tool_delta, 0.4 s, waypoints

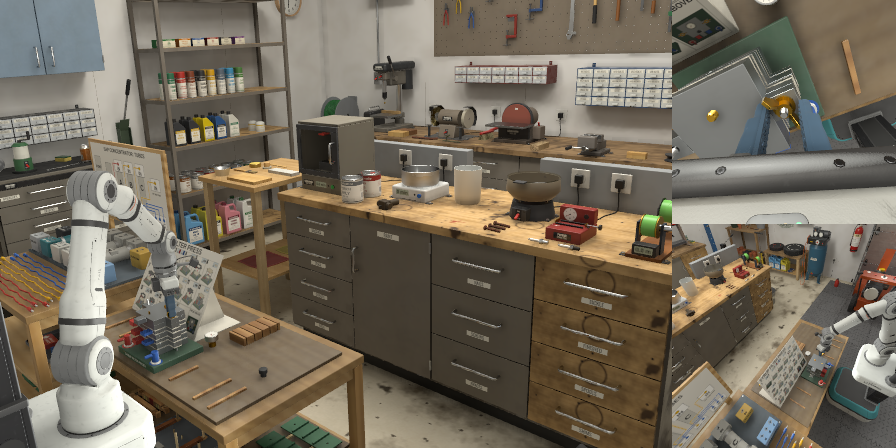R -546 782 1727, 0 100 0, 45 1 -89, 28. Base. Camera 954, -1 29 96, 100 5 0

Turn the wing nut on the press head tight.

R500500500500500500532 B500500500
